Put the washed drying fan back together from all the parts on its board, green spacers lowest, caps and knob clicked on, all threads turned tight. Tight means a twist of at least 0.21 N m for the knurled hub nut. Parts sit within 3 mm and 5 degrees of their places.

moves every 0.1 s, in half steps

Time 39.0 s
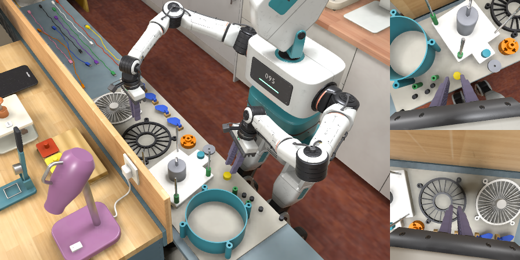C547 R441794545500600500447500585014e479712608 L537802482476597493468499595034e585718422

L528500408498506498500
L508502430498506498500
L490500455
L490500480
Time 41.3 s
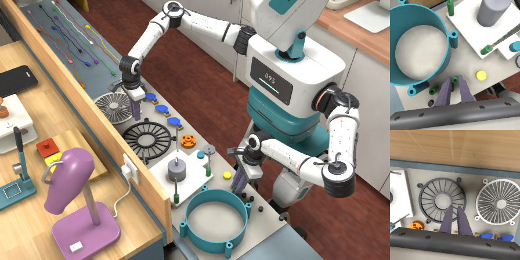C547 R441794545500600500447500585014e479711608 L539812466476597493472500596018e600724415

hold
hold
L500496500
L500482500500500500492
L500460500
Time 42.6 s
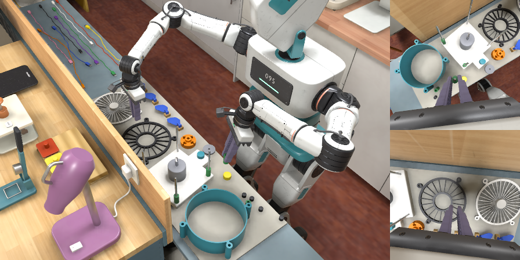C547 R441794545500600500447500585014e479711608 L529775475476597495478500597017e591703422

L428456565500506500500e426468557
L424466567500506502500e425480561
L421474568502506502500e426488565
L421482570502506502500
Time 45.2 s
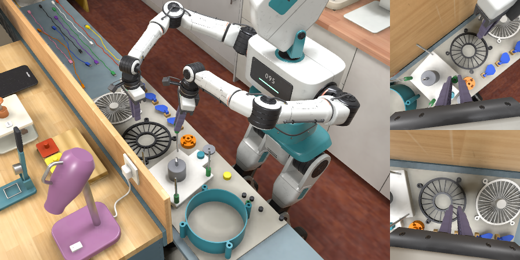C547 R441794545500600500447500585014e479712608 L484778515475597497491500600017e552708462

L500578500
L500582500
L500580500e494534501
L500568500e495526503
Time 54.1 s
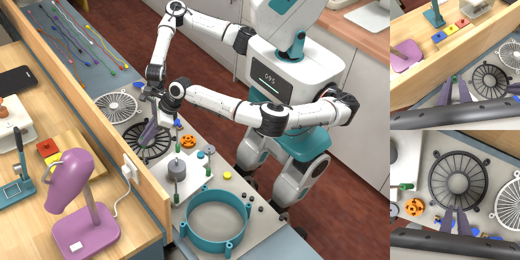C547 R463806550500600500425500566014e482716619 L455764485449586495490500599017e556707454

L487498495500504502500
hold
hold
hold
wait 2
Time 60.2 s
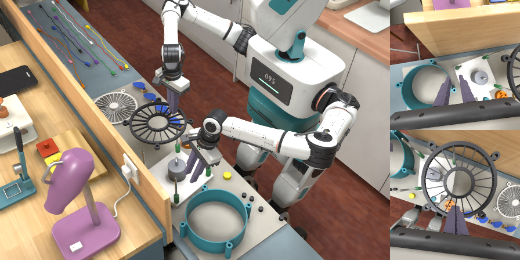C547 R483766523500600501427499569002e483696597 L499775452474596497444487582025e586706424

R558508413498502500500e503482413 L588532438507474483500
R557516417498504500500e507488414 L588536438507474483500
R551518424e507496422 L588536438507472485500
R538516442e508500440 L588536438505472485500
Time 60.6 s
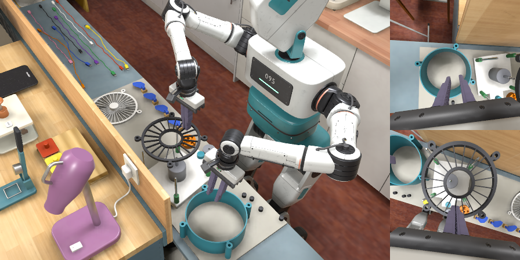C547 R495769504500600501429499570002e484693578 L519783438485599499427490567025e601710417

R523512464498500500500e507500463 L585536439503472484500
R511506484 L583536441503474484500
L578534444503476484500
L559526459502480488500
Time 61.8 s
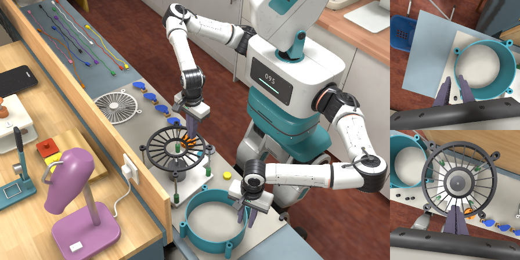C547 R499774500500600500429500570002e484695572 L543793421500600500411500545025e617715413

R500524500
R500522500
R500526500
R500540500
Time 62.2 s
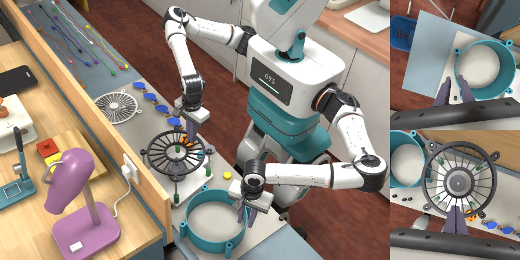C547 R499780500500600500429500570002e483697572 L543793421500600500411500545025e617715413

R500554500
R500568500e492524488
R498574500
R500564500
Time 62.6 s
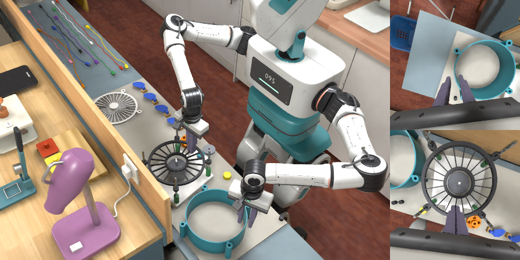C547 R498795500500600500429500570002e481703569 L543793421500600500411500545025e617715413

R500550500
R500534500
R500522500500502500511
R500510500
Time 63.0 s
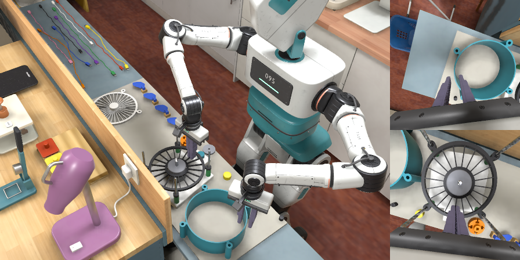C547 R499802500500600500429500571002e480707567 L543793421500600500411500545025e617715413

R500502500500500502500
hold
R500500500
hold
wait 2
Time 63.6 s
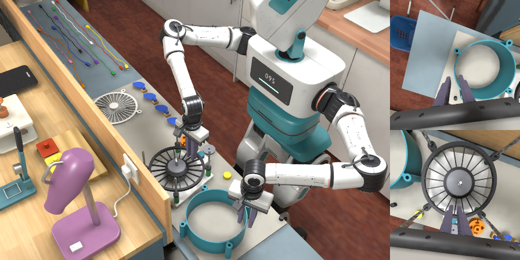C547 R498803500499600500429500570013e480707567 L543793421500600500411500545025e617715413

R502488500
R503474505500500500529
R515468519500498500500
R525470538e502472531
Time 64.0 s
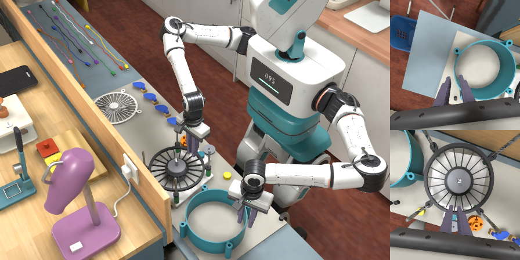C547 R500798501499600500429500570013e480705570 L543793421500600500411500545025e617715413

R526482566500496500500
R520496587500496498500
R505512597500494498500
R492526594
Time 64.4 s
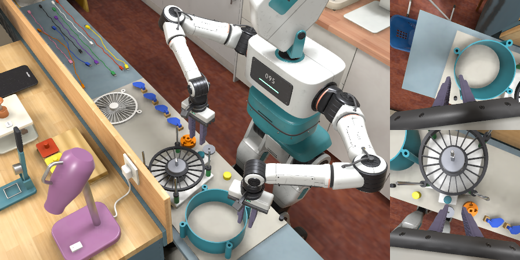C547 R504797519500600499426500568042e479703585 L543793421500600500411500545025e617715413

R476534579502496500500e497516577
R464534558502496500500
R462522527502496498500
R467512504
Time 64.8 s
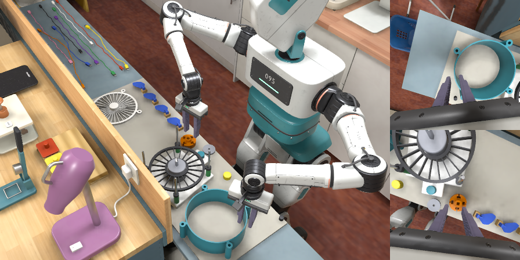C547 R497803532500600499424501565042e479707599 L543793421500600500411500545025e617715413

R482504497 L500500498
R494500499
R498500500500500502500
hold
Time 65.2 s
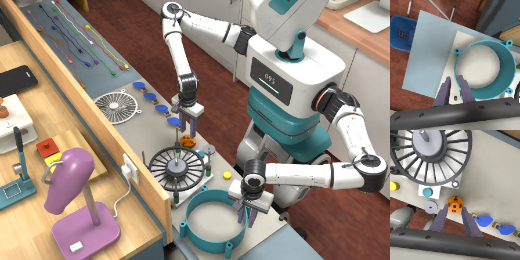C547 R495804531500600500424500565042e479707599 L543793421500600500411500545025e617715413

hold
hold
hold
R502510500
R502522498
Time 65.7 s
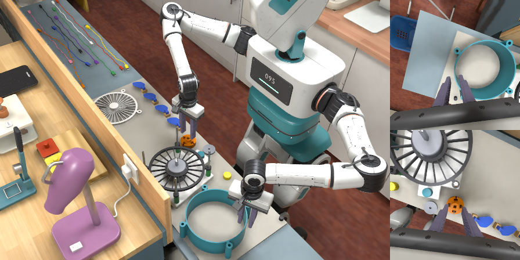C547 R495805531500600500424500565042e478708599 L543793421500600500411500545025e617715413

R502530500
R500530500
R500526500
R500522500
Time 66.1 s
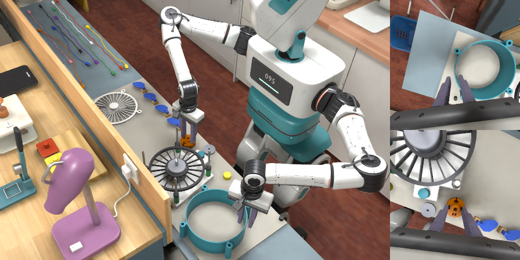C547 R495811531500600500424500565042e477711597 L543793421500600500411500545025e617715413

R500514500500498500500
hold
hold
R500498500500500500476
hold
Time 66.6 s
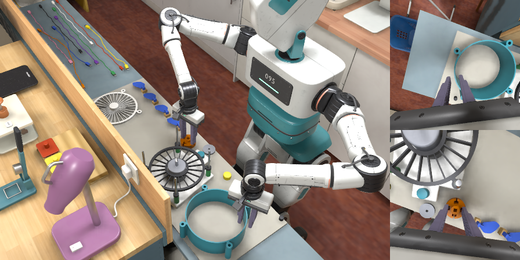C547 R495813531500600500424500565042e477712596 L543793421500600500411500545025e617715413

hold
hold
R500498500
R500482500
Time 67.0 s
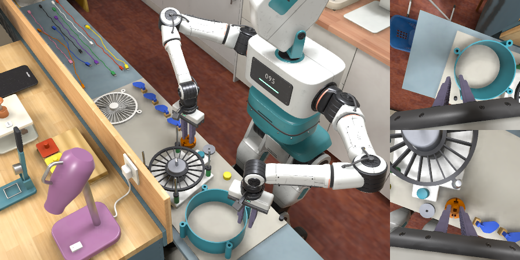C547 R495813531500600500424500565026e477712596 L543793421500600500411500545025e617715413

R500462500e506476509
R500436500
R500412500
R500400498500502500500
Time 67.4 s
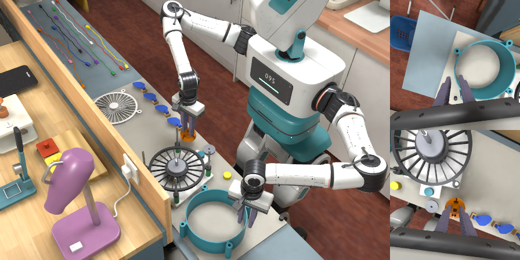C547 R495799531500600500424500565026e479705600 L543793421500600500411500545025e617715413

R499398494e519458516
R497400485500502500500e518456502
R493404472502504500500e513460486
R489416453e510464461
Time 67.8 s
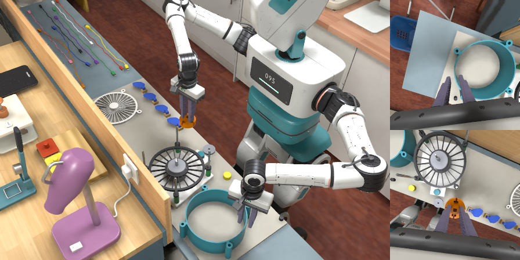C547 R494777528500600500425500566026e483696601 L543793421500600500411500545025e617715413

R485432432500502498500e508468440
R480458415500504500500e505478423
R478486406e503490411
R478510402498504500500e502504407
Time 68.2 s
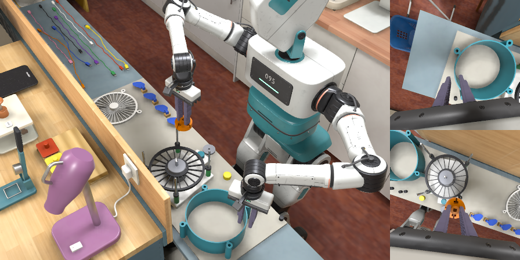C547 R490767510500600501427500568026e484691584 L543793421500600500411500545025e617715413

R476526402
R477538410498504502500
R479542420
R483536440
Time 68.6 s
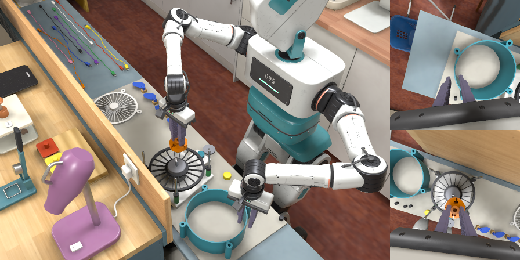C547 R486773490501600501428500570026e485696565 L543793421500600500411500545025e617715413

R489526461498502502500
R495514483
hold
R498500502
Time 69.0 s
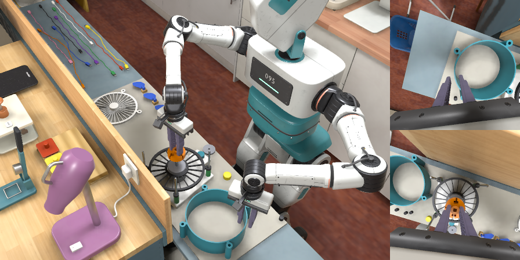C547 R485777485500600500429500570026e486699560 L543793421500600500411500545025e617715413

hold
hold
hold
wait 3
R500510500502500500500
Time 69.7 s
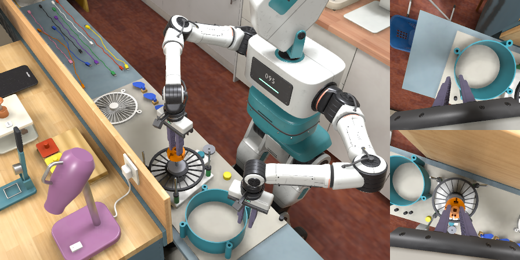C547 R484777485500600500429500570026e486699560 L543793421500600500411500545025e617715413

R502518500502498500500
R502522500
R500520500
R500520500
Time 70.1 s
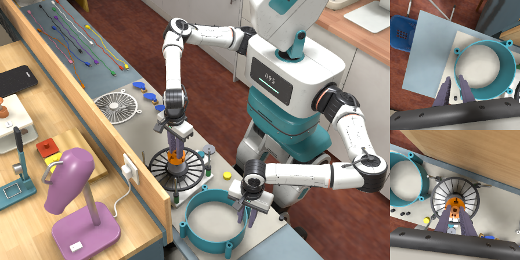C547 R484782485500600500428500570026e485701559 L543793421500600500411500545025e617715413

R500520500
R500520500
R500520500
R500524500e501504496
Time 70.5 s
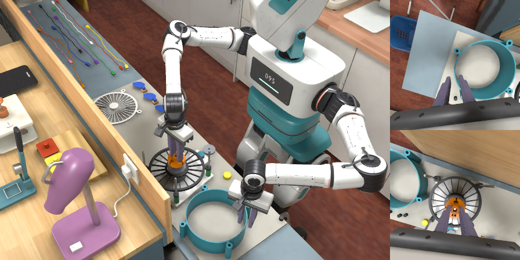C547 R484787485500600500428500570026e485703559 L543793421500600500411500545025e617715413

R500528500
R500524500
R502520500
hold
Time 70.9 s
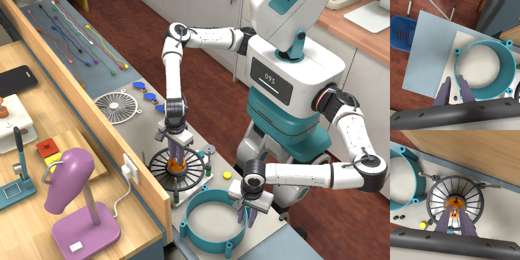C547 R485792485500600501428500570026e484705558 L543793421500600500411500545025e617715413

R500502500
hold
hold
R500500500500500500513
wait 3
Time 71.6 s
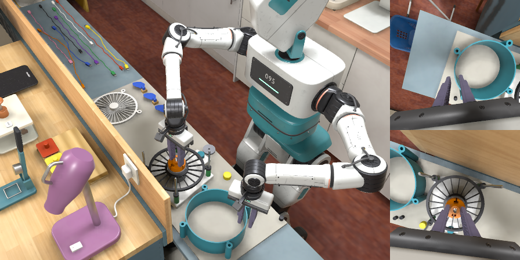C547 R485792485500600500428500570039e484705558 L543793421500600500411500545025e617715413

hold
hold
R500490500
R500474500
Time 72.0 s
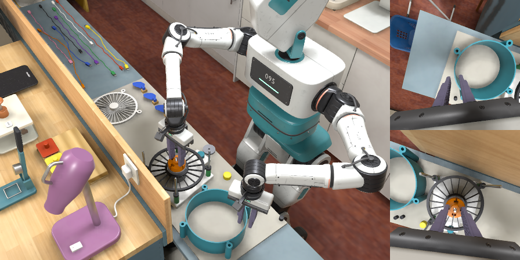C547 R485790485500600500428500570039e485705558 L543793421500600500411500545025e617715413

R500456500500502500485
R504444503500504500500
R511440516500516500500
R522444543500536498500
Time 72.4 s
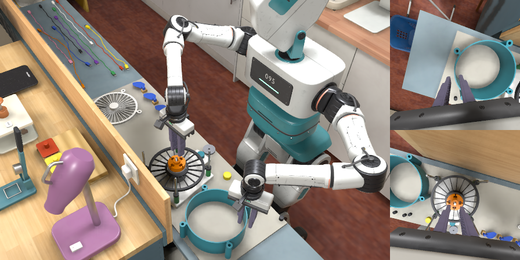C547 R486778488500600500436500576024e485699561 L543793421500600500411500545025e617715413

R527456569500552498500e499452567
R525476591500560498500e500456586
R521496602500562498500e497472597
R514512607501562496500e497486599
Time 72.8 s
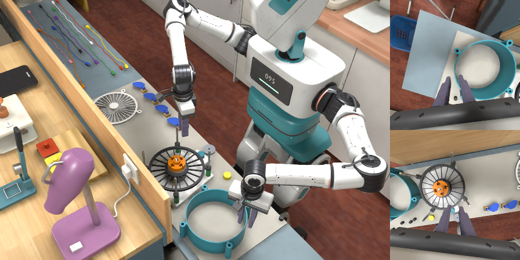C547 R491774508501600499476501597024e485691579 L543793421500600500411500545025e617715413

R508522605501562496500e499494598
R504532603501564496500e502504596
R501538600503564496500e499524598
R497544599503562496500e493558600
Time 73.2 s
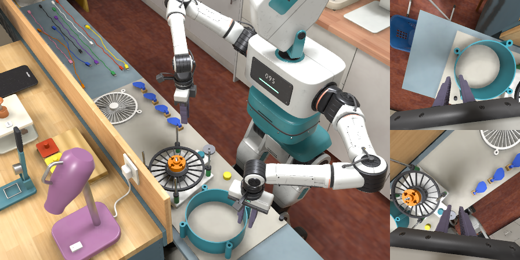C547 R492781531502600498524501597024e485692601 L543793421500600500411500545025e617715413

R494550595502562498500e493584600
R491558590502564498500e503584596
R484564580503562496500e514578586
R477570565503560496500e516568564
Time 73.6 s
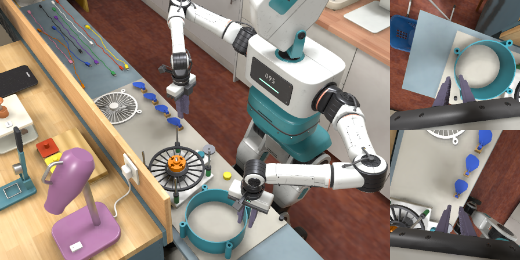C547 R489795550504600498566499575024e486711623 L543793421500600500411500545025e617715413

R473566542502550498500e511552539
R477548516502534500500e500532510
R484528501502520500500
hold
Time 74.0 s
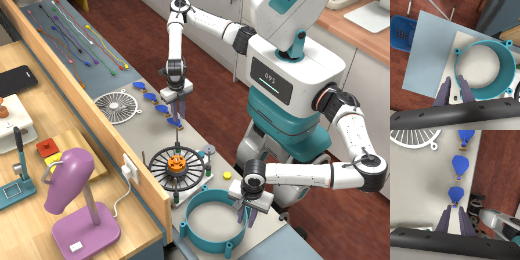C547 R485804553504600498582498558024e487718628 L543793421500600500411500545025e617715413

R498502500
hold
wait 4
R500510500
R500522500498498500500
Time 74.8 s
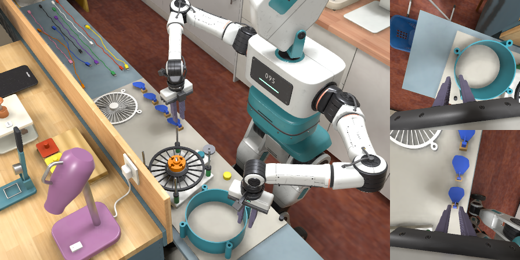C547 R485805553504600498582498557024e486719627 L543793421500600500411500545025e617715413

R500530500
R500532500
R500528498
R500522500500500500476
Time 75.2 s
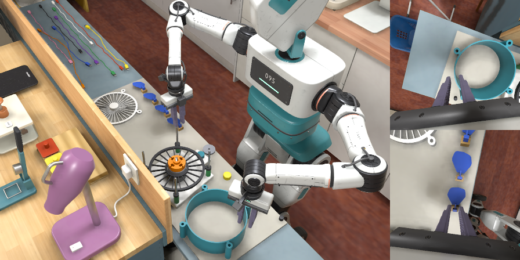C547 R485812553504600497581498558024e486721626 L543793421500600500411500545025e617715413

R500512500
hold
hold
hold
hold
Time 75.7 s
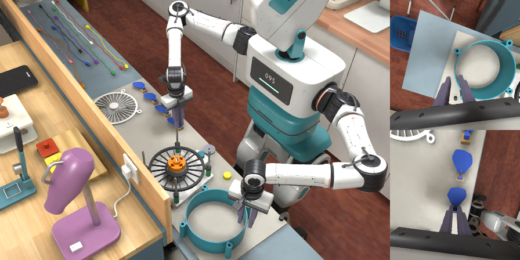C547 R485813553504600497581498558012e485721626 L543793421500600500411500545025e617715413

R500498500
R500484500
R500466500
R500442500500504500500
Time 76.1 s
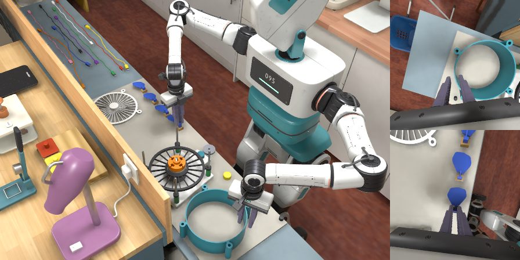C547 R485808553504600497582498558012e486720627 L543793421500600500411500545025e617715413

R500420498500510500500
R502408488502524498500
R501404474504540499500
R503408454504548499500
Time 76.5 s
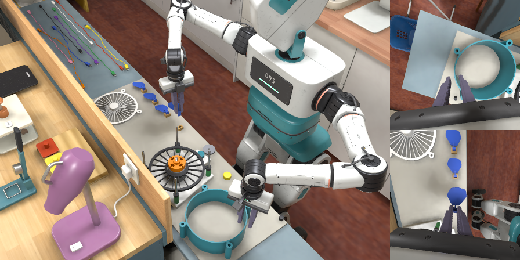C547 R485787549504600498593498537012e487715627 L543793421500600500411500545025e617715413

R504416438502548500500e482442435
R505428423502548500500
R507440414502548500500
R506452407502548500500
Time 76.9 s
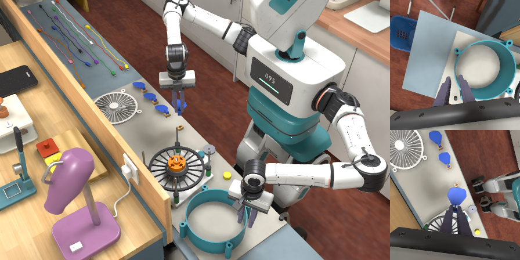C547 R486772531503600499600497501012e483703610 L543793421500600500411500545025e617715413

R507462403500548502500
R507476400500548502500e501462400
R506486395500548500500e508468396
R506500395500548502500
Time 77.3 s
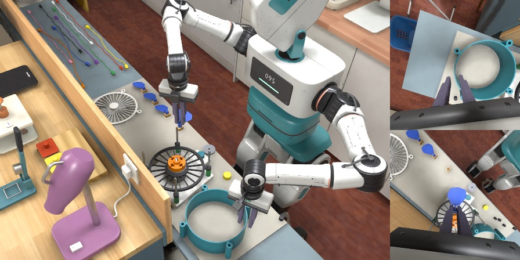C547 R488767509502600500593498464012e483694587 L543793421500600500411500545025e617715413

R506518399500548502500
R505540411500548502500
R503556431500544502500
R500554459500532502500
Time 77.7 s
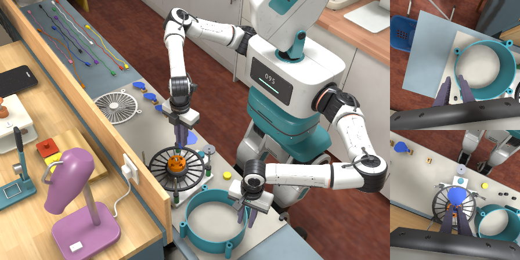C547 R489776491501600501576500435012e485695566 L543793421500600500411500545025e617715413

R499542484498520502500
R500524498498510502500
R500508502
hold
hold
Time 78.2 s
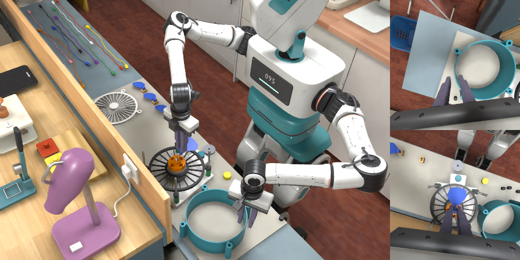C547 R489780490500600500571500430012e485697564 L543793421500600500411500545025e617715413

hold
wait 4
R500514500498500502500
R500528500495500503500
R500530500497500504500
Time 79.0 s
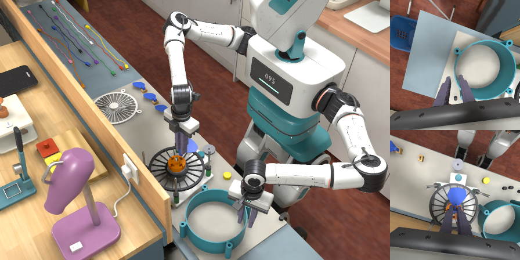C547 R489783490499600498571500430012e485698564 L543793421500600500411500545025e617715413

R500526500497498504500
R502524500
R500522502
R500522502
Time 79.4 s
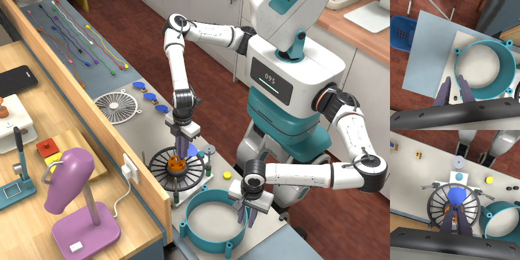C547 R489789490497600497572500431012e484700564 L543793421500600500411500545025e617715413

R500520500
R500512500
hold
hold
R500500500500500500510
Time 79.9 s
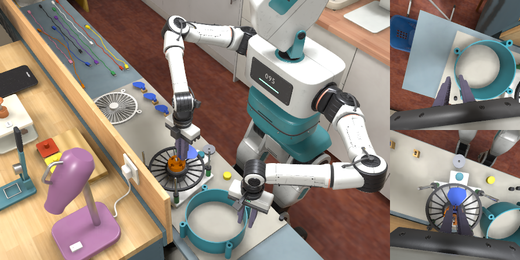C547 R489791490497600497572500431012e483702564 L543793421500600500411500545025e617715413

R500500500500500500508
hold
hold
R500492500
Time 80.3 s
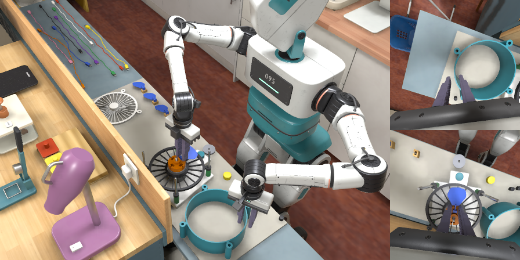C547 R489792490497600497572500431020e483702564 L543793421500600500411500545025e617715413

R500476500500498500500e506484501
R499452504500490498504
R498428512502478498500
R493416527500470500500
